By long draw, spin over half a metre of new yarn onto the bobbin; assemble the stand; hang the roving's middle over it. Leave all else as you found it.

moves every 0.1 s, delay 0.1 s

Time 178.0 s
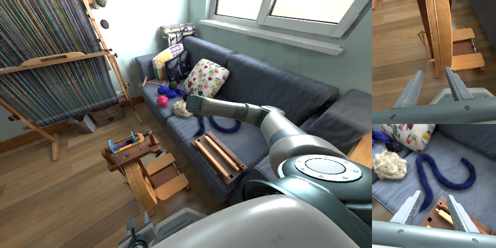C547 R534640402528577557589501455065e599596350 L450690271469581549585500553045e393642203 E474547

R497566509 L506548538495500497460
R496568509 L506549539495500497484
R497565507500500500500 L506545536496500497500
R498558505 L505538530497500497500
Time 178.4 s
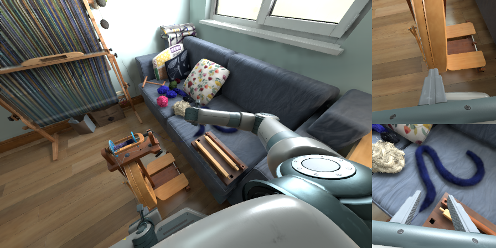C547 R533661405529577557589500454065e596604347 L452706283471584545585501553000e397644211 E474547

R498547503 L504528522498500497500
R499536501501500500500 L503519515
R499525500 L502511508
R499516499
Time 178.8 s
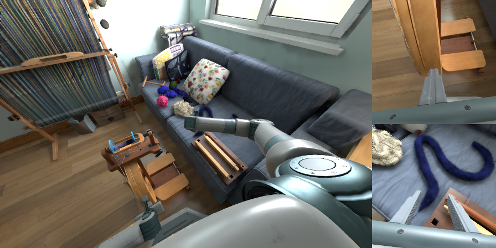C547 R533676406529577557589500454065e593610344 L453715290473586543584500554000e400646216 E474547

hold
R500503499
hold
hold
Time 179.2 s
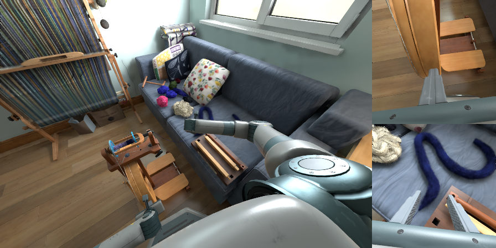C547 R532679406529576557589500454065e592612343 L453716291473586543585500553000e400646217 E474547

hold
hold
R502503504
R505509510
R510519521
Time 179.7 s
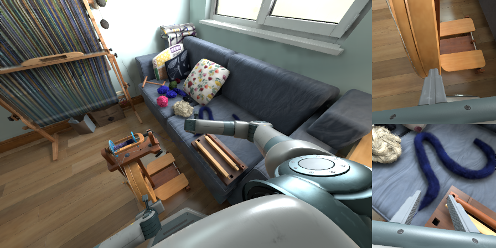C547 R533680407529576557589500454065e593612343 L453716291473586543585500553000e400646217 E474547

R515528530
R518535535
R518538536500500500500
R515536530
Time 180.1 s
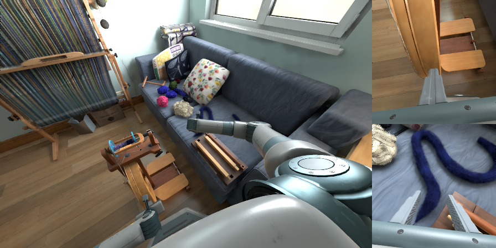C547 R538691418530577557589500454065e590613342 L453716291473586543585500553000e400646217 E474547

R512533524
R509528517
R507524512
R505517508
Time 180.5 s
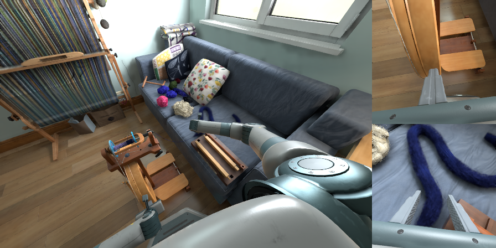C547 R541700424530577557589500454065e587615342 L453716291473586543585500553000e400646217 E474547

R503512505
hold
R500502500500500500464
hold
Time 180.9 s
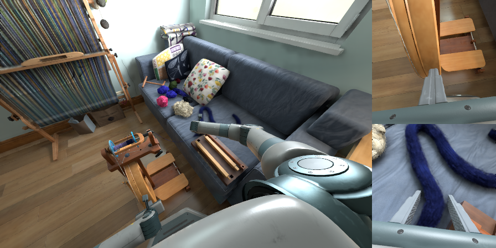C547 R542704426530577557589500454063e585617342 L453716291473586543585500553000e400646217 E474547

hold
hold
R500498500
R500495500500500500496
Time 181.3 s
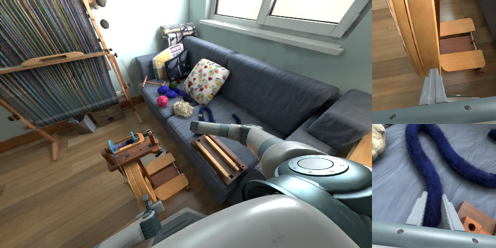C547 R542705426530577557589500454032e585617342 L453716291473586543585500553000e400646217 E474547

R500491500
R500484500
R500477499
R500468499
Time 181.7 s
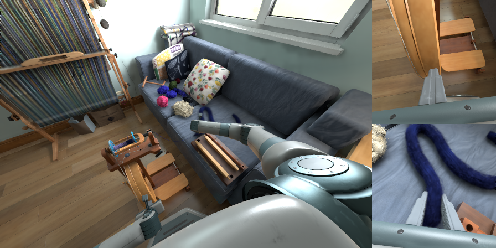C547 R542702426530577557589500454031e585616342 L453716291473586543585500553000e400646217 E474547

R501460500
R502452503501499500500
R502445505501497499500
R505438509502494499500
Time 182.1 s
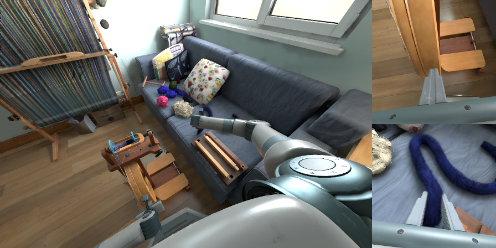C547 R543689426529576557589500454031e590612344 L453716291473586543585500553000e400646217 E474547

R507433512502491499500
R509428515503489499500
R510427517503488499500
R509432517503488499500
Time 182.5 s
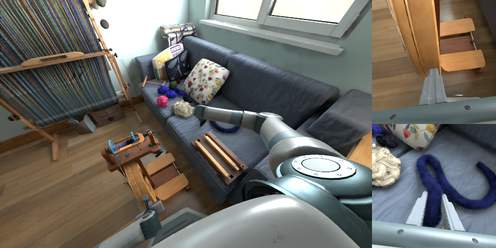C547 R545666431523574563594500465031e602599347 L453716291473586543585500553000e400646217 E474547

R508441515503490499500
R506456510502492499500
R504468507502494499500
hold
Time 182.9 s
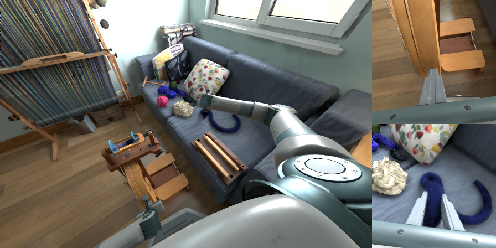C547 R547651435518573566596500474031e607592347 L453716291473586543585500553000e400646217 E474547

R500490502
hold
hold
hold
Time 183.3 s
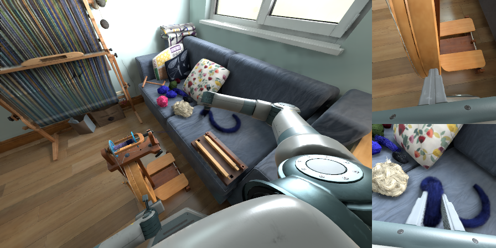C547 R548648436517572567597500476031e609590347 L453716291473586543585500553000e400646217 E474547

hold
hold
hold
hold
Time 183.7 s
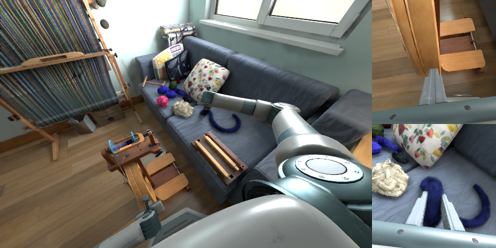C547 R548648436517572567597500476031e609590347 L453716291473586543585500553000e400646217 E474547

hold
hold
L498500501
L497501502
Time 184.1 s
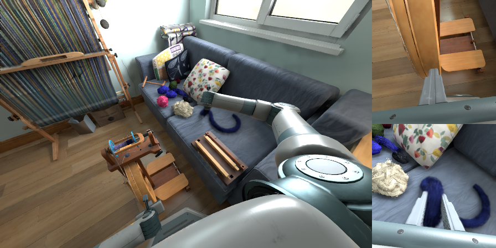C547 R548648436517572567597500476031e609590347 L453716291473586543585500553000e400646217 E474547

L497501504
L497501504
L497501505
L497501504
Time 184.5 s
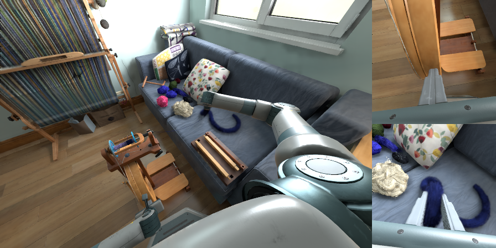C547 R548648436517572567597500476031e609590347 L452716292473586543585500553000e400646217 E474547

L497501504
L497501503
L497501503
L498501502
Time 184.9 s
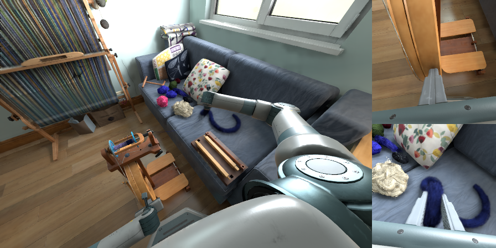C547 R548648436517572567597500476031e609590347 L451717293473586543585500553000e399645218 E474547

L498501502
L498501502
L498501502
L498501502
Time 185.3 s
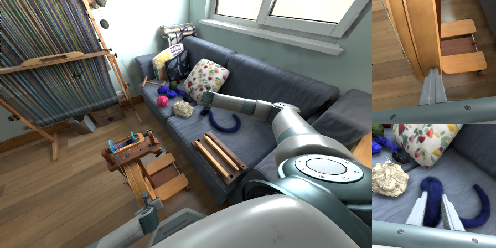C547 R548648436517572567597500476031e609590347 L451717294473586543585500553000e399645219 E474547

L498501502
L498501503
L500499499
hold
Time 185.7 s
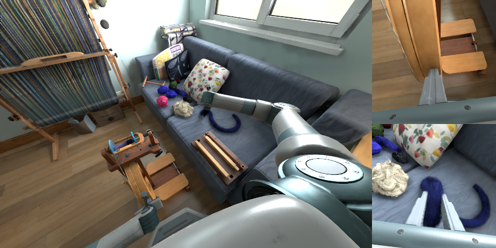C547 R548648436517572567597500476031e609590347 L450718295474587542585500553000e399645219 E474547

hold
L500499499500500500500
hold
hold
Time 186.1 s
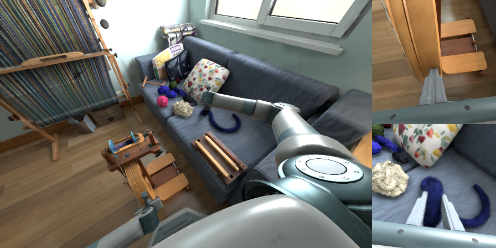C547 R548648436517572567597500476031e609590347 L450717294473586543585500553000e399645219 E474547

hold
R491498495 L491471514505500504500
R482499490500499500500 L479440533511499508500
R474500486 L457402569518499512500
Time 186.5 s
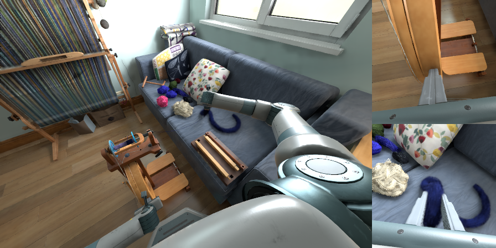C547 R547648436517572567597500476031e609590347 L449714296472585544585500553000e399645219 E474547

R473501485 L446390585520499513500
R473502486499499500500 L481439530510500506500
R474503486 L530512450495500496500
R475502485 L558589406482500488500
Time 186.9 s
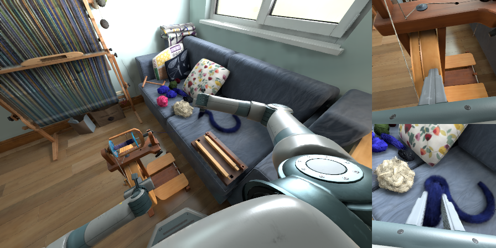C547 R537649430516573567597500477031e603593348 L441690310465576555584500554000e394640227 E474547

R477500485500499500500 L556635410476500485500
R477502486 L533623445478500487500
R476504487 L511574480486500491500
R475503486500499500500 L488497516500500499500
